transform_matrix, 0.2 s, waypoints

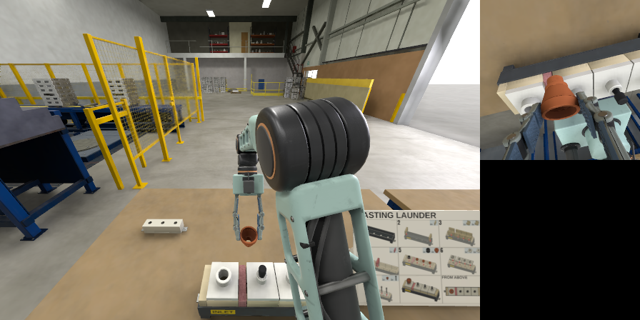R 356 107 217, -52 -2 -85, 3 -100 0, 54. Base. Camera 12 135 653, 89 0 -46, 0 -100 0
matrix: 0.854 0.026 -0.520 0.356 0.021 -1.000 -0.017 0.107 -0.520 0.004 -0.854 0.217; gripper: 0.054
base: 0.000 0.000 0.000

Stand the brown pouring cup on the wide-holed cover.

matrix: 0.774 0.001 -0.634 0.317 -0.001 -1.000 -0.002 0.146 -0.634 0.002 -0.774 0.230; gripper: 0.046
